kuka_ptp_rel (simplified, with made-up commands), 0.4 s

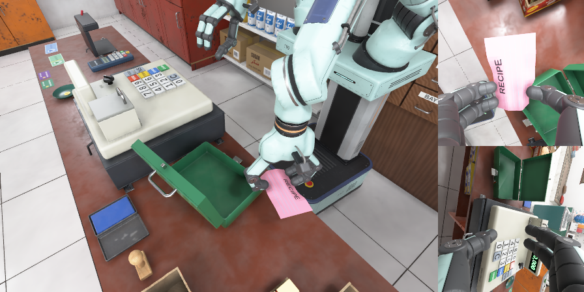R joints -65 28 -50 126 -10 -5 15, 618 -50 294, 68 20 -71, 68 19 71, 54, tips 0 -39 177, 15 37 178, -15 37 178. L joints -14 52 -44 78 -1 64 124, 679 365 129, 0 0 -100, 97 -26 0, 50, tips 0 39 163, 15 -34 161, -15 -34 160. Torso joints 542. Camera 957 610 625, -31 -62 -72, -86 50 -5

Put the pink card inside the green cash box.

R: GRIP(54.0)
L: PTP_REL {A1 -0.73, A2 1.61, A3 5.73, A4 -3.73, A5 -4.91, A6 1.57, A7 -13.63}
L: GRIP(48.8)
